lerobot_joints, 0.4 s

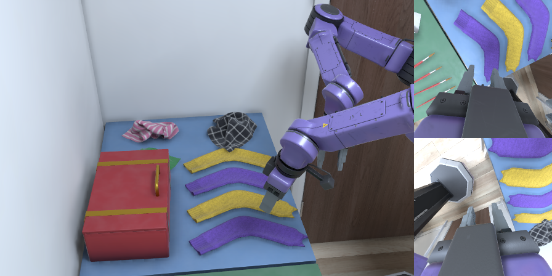R joints 114 45 73 126 -47 -97 41, 377 -114 160, 0 -1 -100, 92 -40 0, 40. L joints 134 -6 31 81 -4 -47 1, 575 -21 157, 19 -23 -96, -72 -69 2, 40. Torso joints 699. Base. Camera 894 717 890, -18 -80 -57, -97 23 -2
{"right_j1.pos": 113.8, "right_j2.pos": 44.5, "right_j3.pos": 72.9, "right_j4.pos": 126.3, "right_j5.pos": -46.8, "right_j6.pos": -97.1, "right_j7.pos": 40.9, "right_grip.pos": 43, "left_j1.pos": 133.6, "left_j2.pos": -6.0, "left_j3.pos": 30.8, "left_j4.pos": 80.8, "left_j5.pos": -3.7, "left_j6.pos": -47.2, "left_j7.pos": 0.9, "left_grip.pos": 43, "t1.pos": 699.3, "forward.pos": 0.0, "left.pos": 0.0, "turn_left.pos": 0.0}

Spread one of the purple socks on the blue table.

{"right_j1.pos": 109.5, "right_j2.pos": 37.0, "right_j3.pos": 74.2, "right_j4.pos": 123.1, "right_j5.pos": -50.5, "right_j6.pos": -94.2, "right_j7.pos": 33.3, "right_grip.pos": 43, "left_j1.pos": 130.8, "left_j2.pos": -5.2, "left_j3.pos": 32.7, "left_j4.pos": 80.9, "left_j5.pos": -7.5, "left_j6.pos": -42.4, "left_j7.pos": -6.7, "left_grip.pos": 43, "t1.pos": 699.4, "forward.pos": 0.0, "left.pos": 0.0, "turn_left.pos": 0.0}
